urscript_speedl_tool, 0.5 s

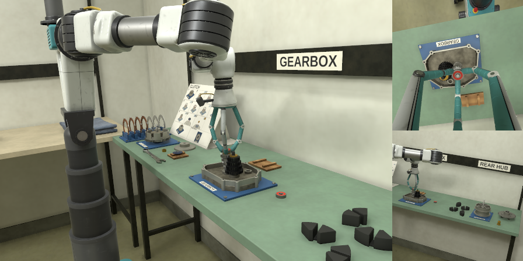R 84 309 1040, 1 100 0, 20 0 98, 22, tips 0 -17 197, 15 8 198, -15 9 198. Base. Camera 416, -1 22 97, 100 6 0

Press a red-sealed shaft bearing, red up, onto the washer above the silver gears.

speedl(in_tool([0.000, -0.001, 0.001, 0.00, 0.00, 0.00]), a=5)
rq_move(168)
set_thumb([0.000, 0.000, -0.004])
set_index([0.000, 0.000, 0.000])
set_middle([0.000, 0.000, 0.000])
set_base([0.000, 0.000, 0.000])
